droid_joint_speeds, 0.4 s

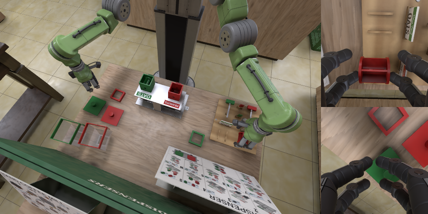R joints 12 -12 48 64 44 -125 -14, 474 -279 913, 0 0 -100, 71 71 1, 3, tips 18 -10 147, 18 10 147, -18 15 147, -18 -15 147. L joints 36 13 35 42 36 -110 -1, 485 486 891, 1 0 -100, -100 1 -1, 63, tips 18 40 147, 18 -39 147, -18 -29 147, -18 29 147. Torso joints 840. Base. Camera 743 217 1575, -37 -17 -91, -34 94 -4

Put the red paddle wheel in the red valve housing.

[0.00, 0.00, 0.00, 0.00, 0.00, 0.00, 0.00, 0.97, 0.000, 0.000, 0.000, 0.000, 0.000, 0.000, 0.000, 0.000, 0.000, 0.000, 0.000, 0.000, -0.41, -0.39, 0.42, 0.18, 0.14, -0.29, 0.57, 0.50, 0.000, 0.000, 0.000, 0.000, 0.000, 0.000, 0.000, 0.000, 0.000, 0.000, 0.000, 0.000, 0.000, 0.000, 0.000, 0.000]
